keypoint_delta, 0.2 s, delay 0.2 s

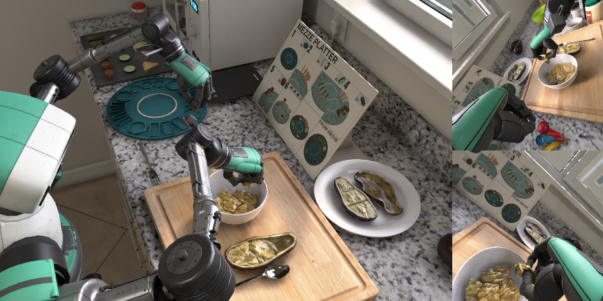R 47 834 804, 12 99 5, 92 -13 37, 0, tips 17 37 107, 19 53 108, 6 43 72, -10 41 65, -21 39 58. L -85 763 1011, 1 100 -1, -89 1 45, 0, tips 15 -41 124, 21 -51 126, 4 -50 125, -12 -51 122, -28 -53 109. Base. Camera 973, 0 67 74, 100 0 0

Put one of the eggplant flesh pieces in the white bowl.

R491541511501499501501499501t501502499i499499500m500500501r500500500l501500499 L500500500t501496499i500504499m500501499r500500500l500499500 B500500500
